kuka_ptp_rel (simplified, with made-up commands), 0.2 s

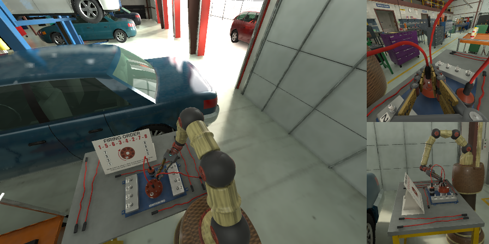R joints -1 41 34 87 49 83 15, 411 218 166, -59 74 -30, 78 62 -2, 17. Torso joints 387. Base. Camera 57 167 1013, 66 -23 -71, -32 -95 0

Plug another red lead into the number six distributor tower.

PTP_REL {A1 -0.38, A2 0.04, A3 0.33, A4 0.29, A5 0.63, A6 -0.35, A7 -0.52}
GRIP(0.1)
